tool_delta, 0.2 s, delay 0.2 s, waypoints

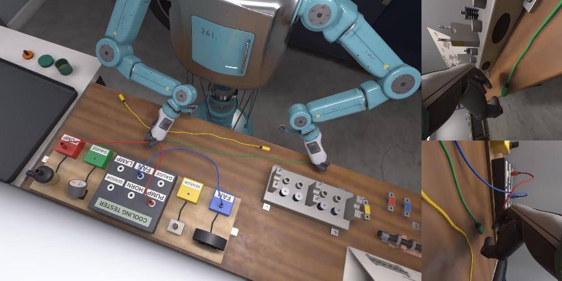R -195 893 409, -65 74 16, -23 1 -97, 13, tips 17 27 106, 17 66 108, 6 43 75. L 448 894 326, 66 75 11, -16 -1 99, 13, tips 18 -27 107, 18 -67 108, 6 -43 74. Base. Camera 927, 4 92 40, 100 -4 0

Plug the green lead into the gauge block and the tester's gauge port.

R503503500493500491501t500500500i500500500m500500500 L502501502500500500501t501500500i500500500m500500500 B500500500
